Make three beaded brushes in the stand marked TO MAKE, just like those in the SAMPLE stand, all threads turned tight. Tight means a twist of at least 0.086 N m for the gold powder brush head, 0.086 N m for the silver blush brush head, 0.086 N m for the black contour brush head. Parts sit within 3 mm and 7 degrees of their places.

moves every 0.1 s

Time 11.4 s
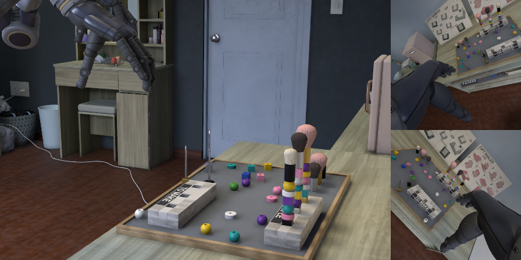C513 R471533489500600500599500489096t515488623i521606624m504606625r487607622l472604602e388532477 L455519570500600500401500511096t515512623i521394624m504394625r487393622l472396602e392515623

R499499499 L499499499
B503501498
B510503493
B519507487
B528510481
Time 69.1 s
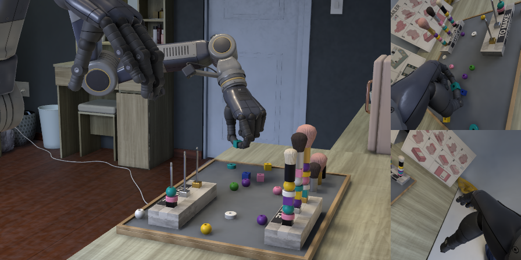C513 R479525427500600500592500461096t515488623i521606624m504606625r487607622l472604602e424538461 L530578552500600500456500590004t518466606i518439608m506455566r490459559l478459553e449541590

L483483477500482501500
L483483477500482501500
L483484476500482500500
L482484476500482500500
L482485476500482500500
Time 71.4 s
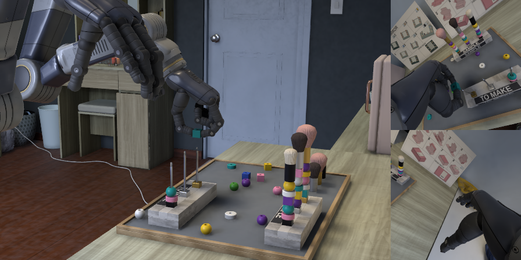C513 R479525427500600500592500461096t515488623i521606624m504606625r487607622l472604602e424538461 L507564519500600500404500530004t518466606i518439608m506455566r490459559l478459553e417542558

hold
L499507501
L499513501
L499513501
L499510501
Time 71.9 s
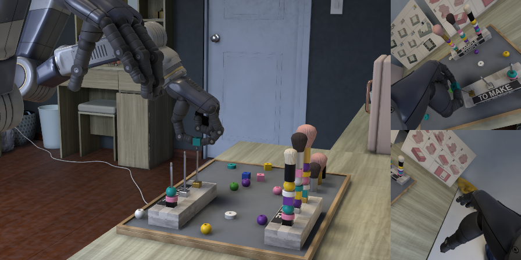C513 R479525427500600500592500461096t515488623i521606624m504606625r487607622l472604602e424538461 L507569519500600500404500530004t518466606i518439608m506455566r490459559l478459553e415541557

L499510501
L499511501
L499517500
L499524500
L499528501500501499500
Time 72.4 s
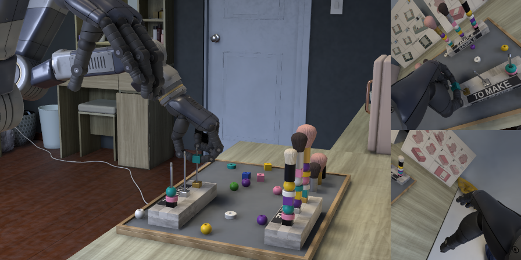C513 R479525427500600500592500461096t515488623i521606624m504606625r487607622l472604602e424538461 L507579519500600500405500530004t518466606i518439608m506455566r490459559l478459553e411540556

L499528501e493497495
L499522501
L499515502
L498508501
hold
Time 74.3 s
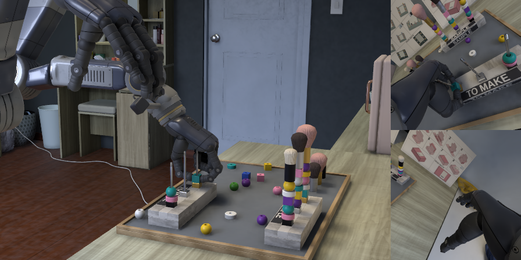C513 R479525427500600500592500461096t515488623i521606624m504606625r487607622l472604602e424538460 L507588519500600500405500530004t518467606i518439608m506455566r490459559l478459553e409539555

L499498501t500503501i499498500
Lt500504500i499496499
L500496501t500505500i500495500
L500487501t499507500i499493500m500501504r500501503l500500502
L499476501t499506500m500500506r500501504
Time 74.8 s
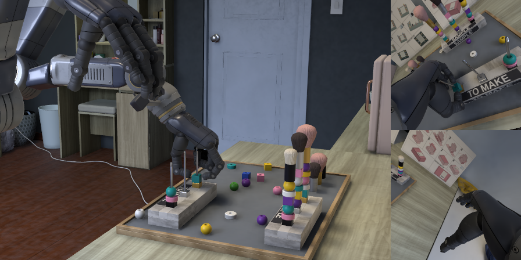C513 R479525427500600500592500461096t515488623i521606624m504606625r487607622l472604602e424538460 L507585519500600500405500530013t518473606i517433608m506456566r490459559l478459553e409539555

L499464500m500500506r500501504l501502504
L501457500m500500505r500500504e515506505
L505465500r500500502l500501502
L509478499r500500502l500500502
L512483498r500500502
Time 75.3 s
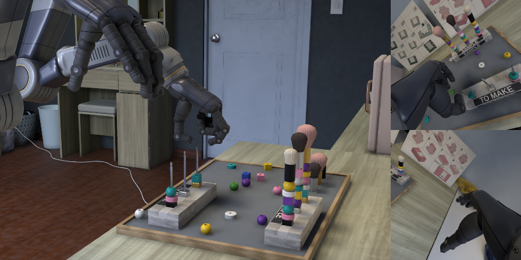C513 R479525427500600500592500461096t515488623i521606624m504606625r487607622l472604602e424538460 L508568519501600500405501530018t517476606i517430608m506456574r490460564l478461557e418542559

L512484499499501500500
L514492500l500500501e568502564
L517499500500501501500e568494557
L522500498e553490531
L523500496e538491514
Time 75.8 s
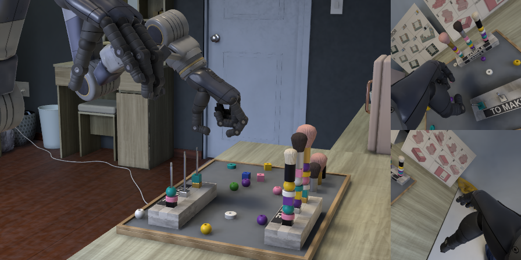C513 R480525427500600500592500461096t515488623i521606624m504606625r487607622l472604602e424538460 L518564518500600500405500532018t517476606i517430608m506456574r490460566l478460559e448543583

L526504495500501499500e534490508
L536510493e537488506
L544517493499501500500e538485502
L545521494499502500500e535485499
L544524494e531486495
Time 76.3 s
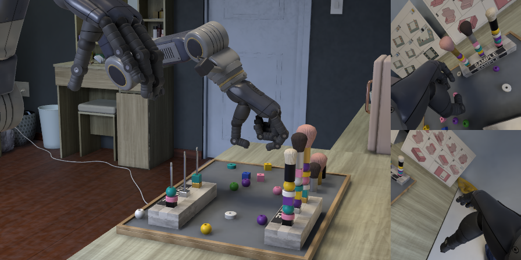C513 R479525427500600500592500461096t515488623i521606624m504606625r487607622l472604602e424538461 L539571514499600500406499534018t517476606i517430608m506456574r490460566l478460559e468535586

L543526494500502499500e529486491
L540528494e527486488
L536529495499502499500e524486486
L529527496e519489486
L517522498
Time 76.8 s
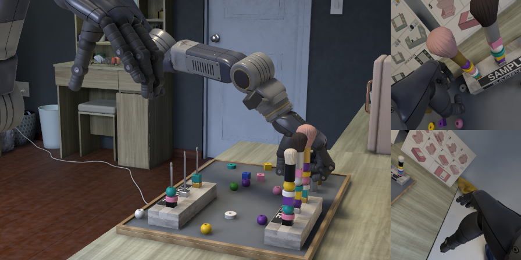C513 R479525427500600500592500461096t515488623i521606624m504606625r487607622l472604602e424538461 L560586511499600500407499536018t517476606i517430608m506456574r490460566l478460559e483528579

L507515500
L501507501500500499500
hold
hold
hold
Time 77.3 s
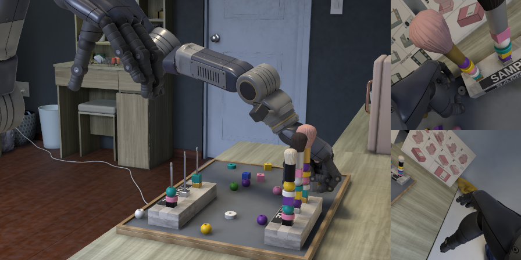C513 R479525427500600500592500461096t515488623i521606624m504606625r487607622l472604602e424538460 L562590511500600500407500536018t517476606i517430608m506456574r490460566l478460559e483528577

hold
L499508500
L499516500
L499518501
L499515500
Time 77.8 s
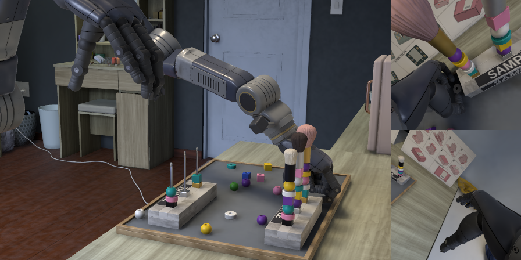C513 R479525427500600500592500461096t515488623i521606624m504606625r487607622l472604602e424538460 L562597511500600500407500536018t517476606i517430608m506456574r490460566l478460559e483528576

L499508500
hold
L498500501
Li500499501
Lt500496500i500504501
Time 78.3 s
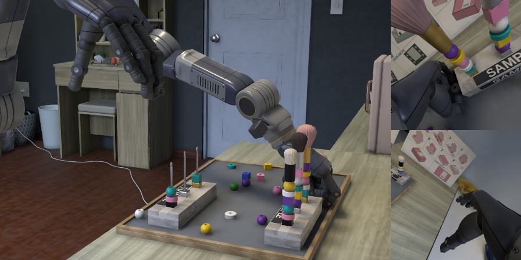C513 R479525427500600500592500461096t515488623i521606624m504606625r487607622l472604602e424538460 L562598511500600499407500536018t517476606i517430607m506456574r490460566l478460559e483528575

Lt500495500i501510501
Li501505500
Li501505500
Li500503500
Lt500503500i500501500
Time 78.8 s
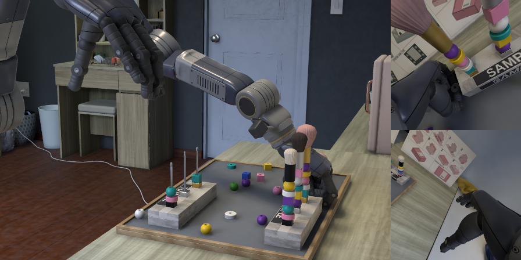C513 R479525427500600500592500461096t515488623i521606624m504606625r487607622l472604602e424538460 L562598511500600499407500536010t517472606i518437608m506456574r490460566l478460559e483528575

Lt500500499i500502499m500500499r500500499l501500499
Lt500498499i500502499m500500497r500500497l501500497
Lt501496499i501504499
L499498500m500500497r500500497
L499495500i501505499m500500497r500500497l500500498
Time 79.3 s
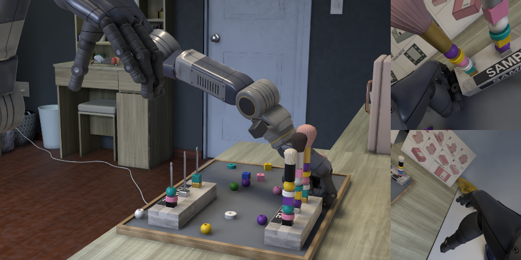C513 R479525427500600500592500461096t515488623i521606624m504606625r487607622l472604602e424538460 L562598511500600500407500536009t518471606i518438608m506456570r490460563l479460556e483528575

L498487500t500498499m500500497l500500498
L496477501m500500497r500500497l500500498
L486469503m500500497r500500497l500499498
L475464504i500504498m500500497r500499498e488506517
L466465505t499499499e482508518
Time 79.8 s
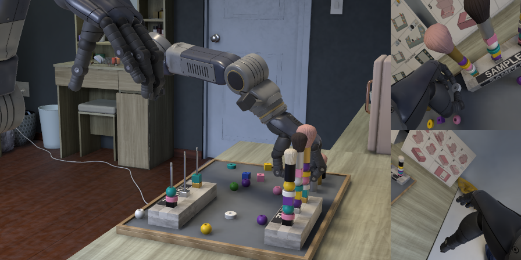C513 R479525427500600500592500461096t515488623i521606624m504606625r487607622l472604602e424538460 L555583512501600499407501536009t518471606i518438608m506456566r491460559l479459553e479530581

L461469506r499498499
L457473507
L456476507t500498499i501505498l500500499
L455478507m500499500e469513505
L453480507r500499499e466513502
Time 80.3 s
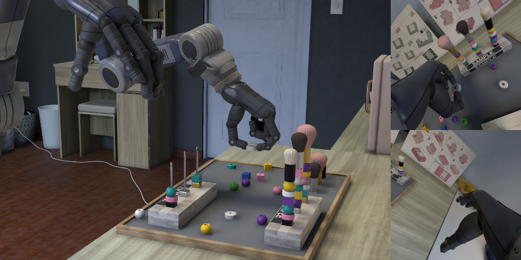C513 R479525427500600500592500461096t515488623i521606624m504606625r487607622l472604602e424538461 L531569515501600499407501536009t517471606i518438608m506456565r490458558l478459552e463538586

L452482508
L453485508
L462490506e456510483
L472495504e468505487
L478496503e485500502
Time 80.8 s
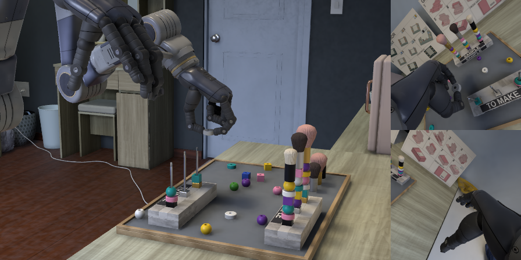C513 R479525427500600500592500461096t515488623i521606624m504606625r487607622l472604602e424538460 L513563518501600499407501536009t517471606i518438608m506455565r490457557l478459552e439544580

L482499503t499500500i500503499r500501501e499497517
L487505503m500501501l501500501
L491507502m500501502r500501502l501500502
Lt500499499
hold
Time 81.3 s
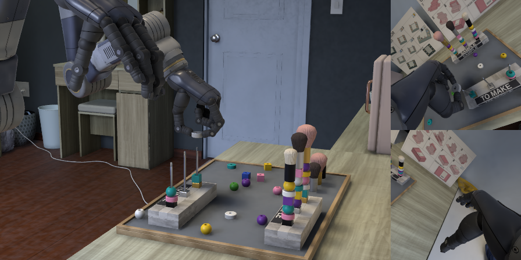C513 R479525427500600500592500461096t515488623i521606624m504606625r487607622l472604602e424538460 L507565519500600499407500536009t517471607i518438608m506456567r490458560l479459554e440542589

L499500500
hold
L499503501
L499510501
L499514501
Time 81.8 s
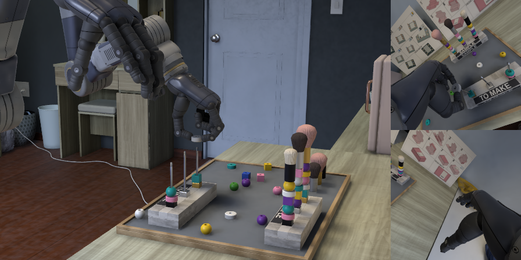C513 R479525427500600500592500461096t515488623i521606624m504606625r487607622l472604602e424538460 L507568519500600500407500536009t517471607i518438608m506456567r490458560l479459554e441542590

L499513500
L499511500
L499511500
L499516500e508495511
L499525501e510493514
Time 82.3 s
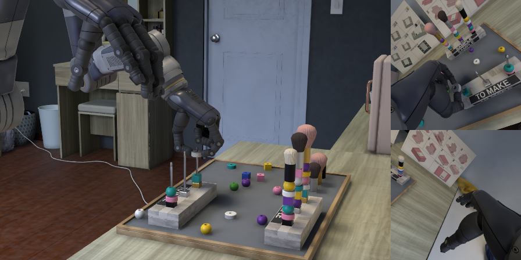C513 R479525427500600500592500461096t515488623i521606624m504606625r487607622l472604602e424538460 L507576519500600500407500536009t517471607i518438608m506456567r490458560l479459554e443540595

L499527501
L499522501
L499514500
L499506500
hold
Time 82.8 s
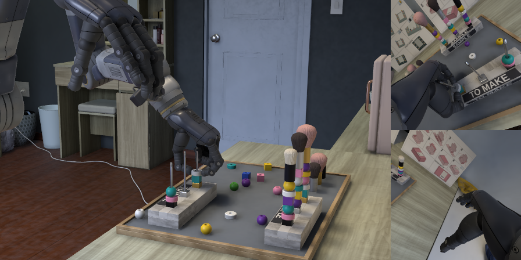C513 R479525427500600500592500461096t515488623i521606624m504606625r487607622l472604602e424538461 L507584519500600499407500536009t517471607i518438608m506456567r490458560l479459554e445538598

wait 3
L499499500m500500501r500500501
Lt500500499i500501500r500500501
L499498500t500501500i500499500m500500499r500500499
Lt500502500i500498500m500500499r500500499
L499498501t500503500i500497499
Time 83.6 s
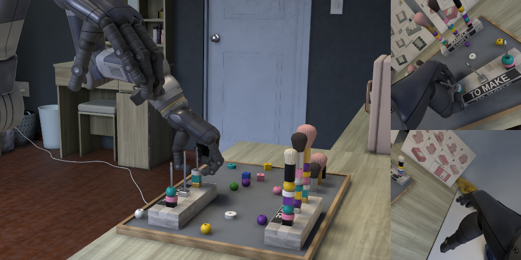C513 R479525427500600500592500461096t515488623i521606624m504606625r487607622l472604602e424538461 L507584519500600500407500536011t517472606i518437608m506456567r490458560l479459554e445538598

L499496501t499505500i499496499
L499487501i499494500m500500503r500500502l500500502
L500476500t500501500m500500505r500500503
L502466500m500500506r500499503l500500503
L507464501r500500502e496508480
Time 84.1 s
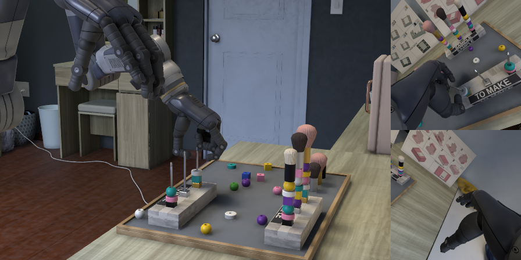C513 R479525427500600500592500461096t515488623i521606624m504606625r487607622l472604602e424538461 L508576519500600499407500536018t516477606i517431608m506456570r490458562l479460556e445539596

L520475504m500500503r500500502l500500502e496510474
L533491507e504507477
L542507510r500501502l500501501e519500491
L547517511e531493505
L549522511l500501501e535489510
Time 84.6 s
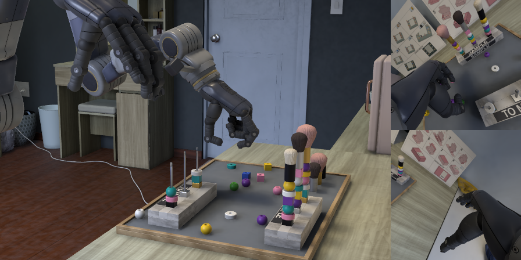C513 R479525427500600500592500461096t515488623i521606624m504606625r487607622l472604602e424538460 L523571522499600500407499537018t517476606i517430608m506456574r490459565l478460558e452540590

L547525511r500501501e534487508
L544527510l501500501
L539529509
L528526507
L516520505
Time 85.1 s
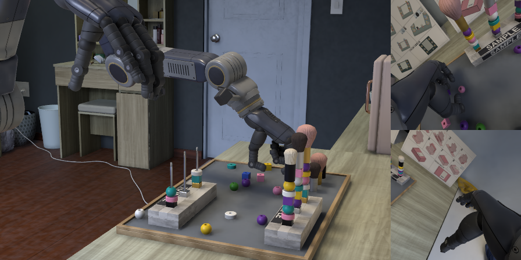C513 R480525427500600500592500461096t515488623i521606624m504606625r487607622l472604602e424538461 L547587527499600500407499537018t517476606i517430608m506456574r490460566l479461560e466535591

L506511503
hold
L499500501
hold
L499501500
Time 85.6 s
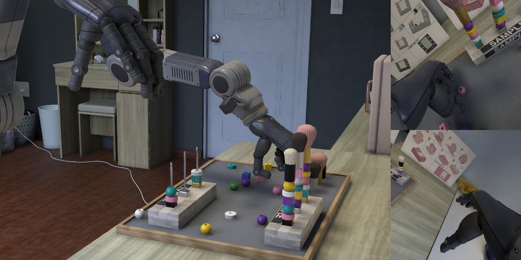C513 R479525427500600500592500461096t515488623i521606624m504606625r487607622l472604602e424538461 L549590527500600499407500536018t517476606i517430608m506456574r490460566l479461560e467535591

L500507500
L500515500
L499517500
L499515500
L499509501
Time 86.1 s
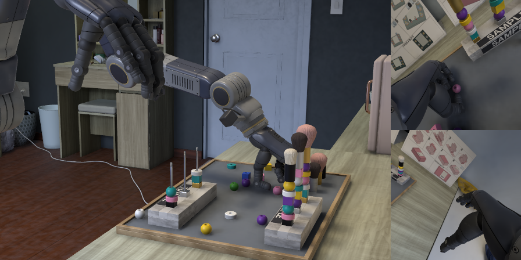C513 R479525427500600500592500461096t515488623i521606624m504606625r487607622l472604602e424538460 L549597527500600500407500536018t517476606i517430608m506456574r490460566l479461560e467535589

hold
hold
Lt501497500i501503500
Lt501491500i501508500
Lt500497499i500502499m500500499r500500499l500500499
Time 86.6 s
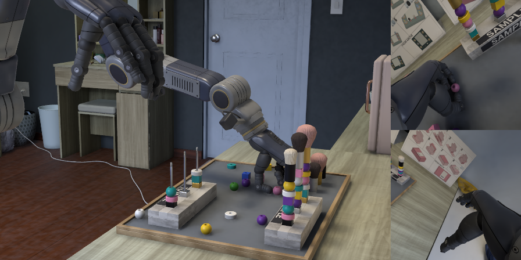C513 R479525427500600500592500461096t515488623i521606624m504606625r487607622l472604602e424538460 L549598527500600500407500536010t517471606i518435608m506456574r490460566l479461560e466535589

L499499500t500498499i500502499m500500497r500500497l500500497
Lt500499499i500501499
Lm500500497r500500497l500500497
Lt500497501i500504501m500500503r500500502l500500502
Lt500497501
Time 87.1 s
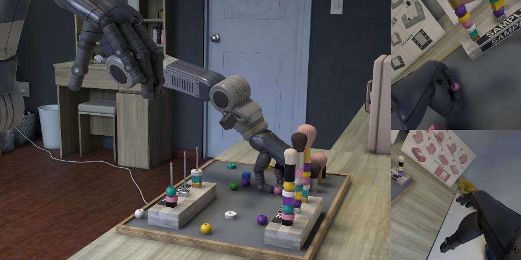C513 R479525427500600500592500461096t515488623i521606624m504606625r487607622l472604602e424538460 L549597527500600500407500536007t517469606i518437607m507457573r490460564l479461558e466535589

Lt500499501i500501501
Lt500500499i500501499m499500500
Lt501499498m500500497r500500498l500500498
L499499500t501497498i501503498r500500497
L499496500m500500497l501500497
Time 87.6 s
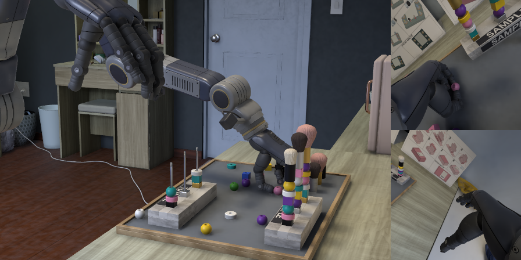C513 R479525427500600500592500461096t515488623i521606624m504606625r487607622l472604602e424538460 L549597527500600500407500536006t518468605i518438607m506457572r490460563l479461557e466535589

L498488500t500498500m500500497r500500497e503497504
L495479500m500500497l500499498
L485471497m500500497r500499498l500499498
L473467495t500497499m500500497r500499498
L465466494
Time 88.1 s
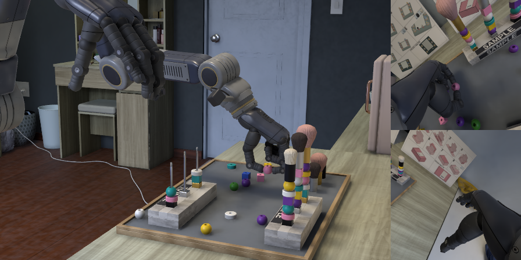C513 R479525427500600500592500461096t515488623i521606624m504606625r487607622l472604602e424538461 L542584526500600499407501536006t517468606i518438607m506456567r491459560l479459554e462537591

L462467493e478508499
L460470492i500502500r499499499l500500499e478508497
L459472492
L458474492
L457475492e474507488
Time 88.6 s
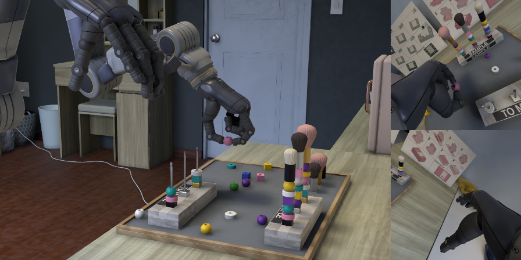C513 R479525427500600500592500461096t515488623i521606624m504606625r487607622l472604602e424538460 L520568521501600499407501536006t517468606i518438607m506456566r490459559l478459553e447542587

L460480493e480504493
L465486494e490500503
L476496497e498497509
L487504499
hold
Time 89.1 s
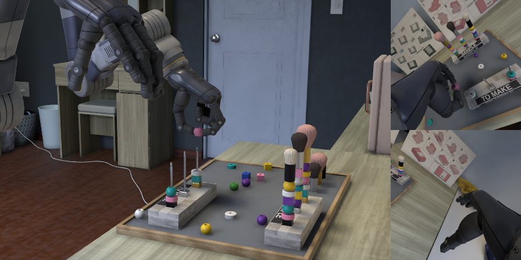C513 R479525427500600500592500461096t515488623i521606624m504606625r487607622l472604602e424538460 L507564519500600499407501536006t517468606i518438607m506456566r490459559l478459553e442542590

L498502500
hold
hold
L498506501
L497513502
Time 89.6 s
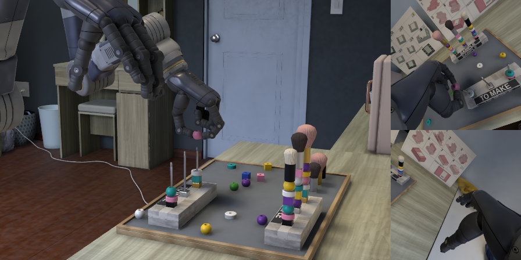C513 R479525427500600500592500461096t515488623i521606624m504606625r487607622l472604602e424538460 L507566519500600500407500536006t517468606i518438607m506456566r490459559l478459553e442541591

L498514502
L498511501
L498509500
L499511501
L499517500
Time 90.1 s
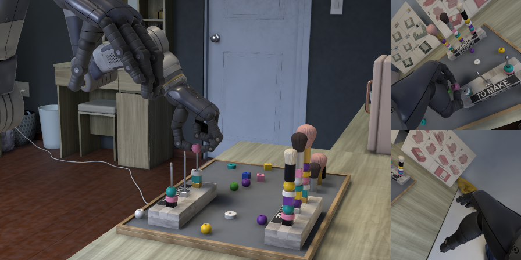C513 R479525427500600500592500461096t515488623i521606624m504606625r487607622l472604602e424538460 L507573519500600500407500536006t517468606i518438607m506456566r490459559l478459553e443540596

L499523501e506496509
L499522501e510494510
L499516500e508496506
L499508500e503498502
hold
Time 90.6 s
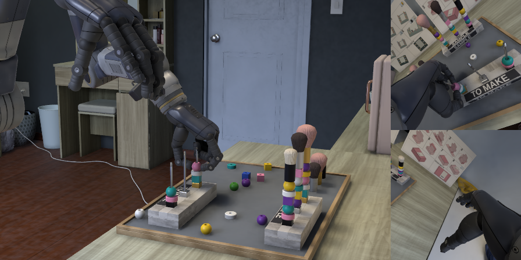C513 R480525427500600500592500461096t515488623i521606624m504606625r487607622l472604602e424538460 L507582519500600500407500536006t517468606i518438607m506456566r490459559l478459553e446538600

hold
hold
Lt500499500
L499498500t500500499i500501500
Lt500502500i500498500
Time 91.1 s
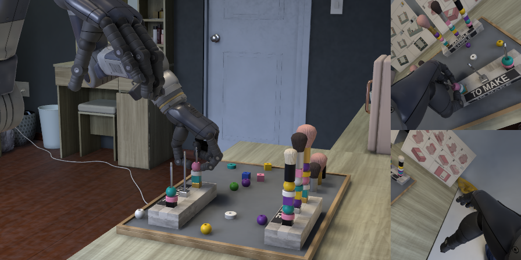C513 R479525427500600500592500461096t515488623i521606624m504606625r487607622l472604602e424538460 L507581519500600500407500536006t517468606i518437608m506456566r490459559l478459553e446537600

L499498500t500503500i500497500
L499498501t500504502i500496500
L499496501t499507501i499494500m500500502r500500502l500500501
L499487500i499495500m500500505r500502503l500500502
L501475500500499500500m500500506r500502503
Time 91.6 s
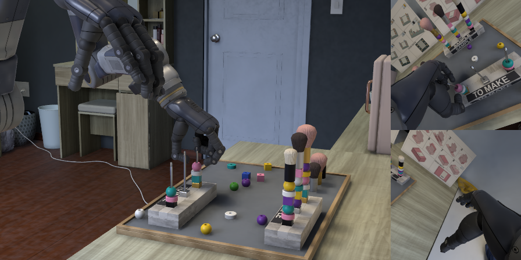C513 R479525427500600500592500461096t515488623i521606624m504606625r487607622l472604602e424538460 L507577519500600499407500536018t516476607i517430608m506457570r490460561l478459555e447538599

L505464503500496500500m500500505r500501503l500500502
L511459506500492500500
L522469512500487500500m500500502r500500502l500500502
L532484518501483500500r500500502e506507475
L538497522501481500500r500500502e521499492
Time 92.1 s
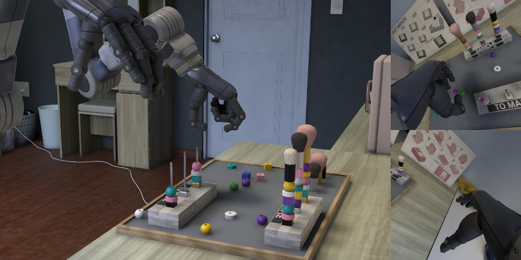C513 R479525427500600500592500461096t515488623i521606624m504606625r487607622l472604602e424538460 L518563525500600500401500515019t516477607i517430608m506457574r490460565l478460557e446542587

L542504523500481499500l501500501e529494502
L543510523500481499500
L541514522500481499500
L539517521500481499500l500501501
L538519520500481499500
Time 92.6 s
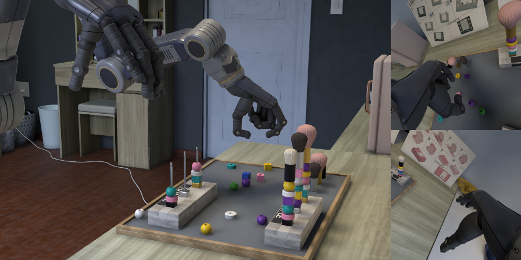C513 R479525427500600500592500461096t515488623i521606624m504606625r487607622l472604602e424538460 L541570537500600500402500479019t516477607i517430608m506457574r490460566l478460559e461538588

L537521520500481499500
L536524520500481499500e527488495
L535527518500481499500l501500501
L532528517500482499500
L522527512500487499500
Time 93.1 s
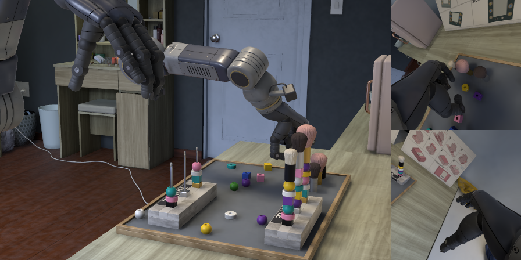C513 R480525427500600500592500461096t515488623i521606624m504606625r487607622l472604602e424538461 L560585547500600500415500447019t516477607i517430608m506457574r490460566l479461560e475532584

L511523507500494499500
L503514503
L500504501500500500500
hold
hold
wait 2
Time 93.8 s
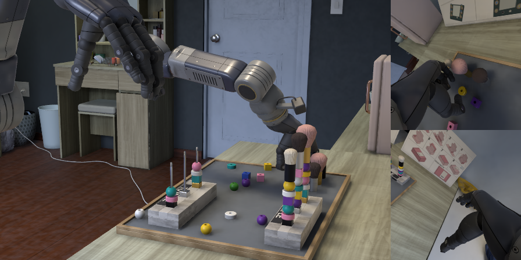C513 R479525427500600500592500461096t515488623i521606624m504606625r487607622l472604602e424538461 L562590548500600500417500445019t516477607i517430608m506457574r490460566l479461560e477531582

hold
L498499500
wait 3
L499508500
L499516500
L499518500
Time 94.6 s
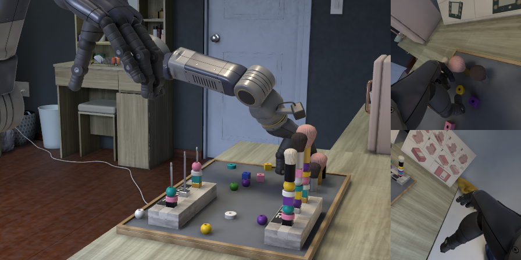C513 R479525427500600500592500461096t515488623i521606624m504606625r487607622l472604602e424538461 L562594548500600500417500445019t516477607i517430608m506457574r490460566l479461560e477532581

L499514500
L499508500
L499502500
hold
hold
Lt501496500i500504501
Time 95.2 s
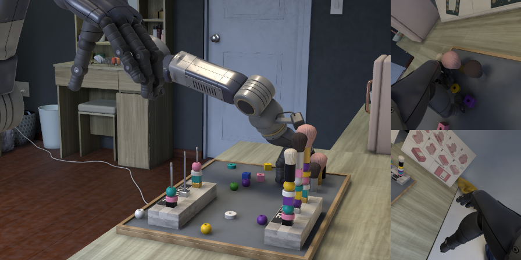C513 R479525427500600500592500461096t515488623i521606624m504606625r487607622l472604602e424538461 L562598548500600500417500445018t516477607i517430607m506457574r490460566l479461560e477532580

Lt501495500
Li500505500
Li501505500
Lt500498500i500505500
Li500504500
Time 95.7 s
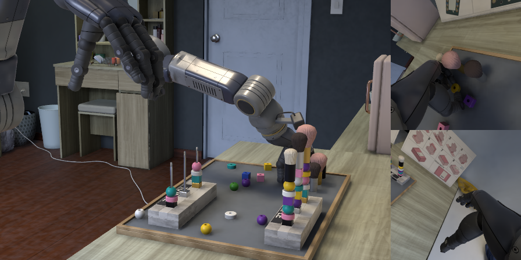C513 R479525427500600500592500461096t515488623i521606624m504606625r487607622l472604602e424538461 L562598548500600500417500445010t517471607i518437608m506457574r490460566l479461560e477532580

Lt500497500
Lt500500499
Lt500498498i500503498m500500498r500499498l500500498
Lm500500497r500500497
Lt501497499i501504499m500500497l500500497
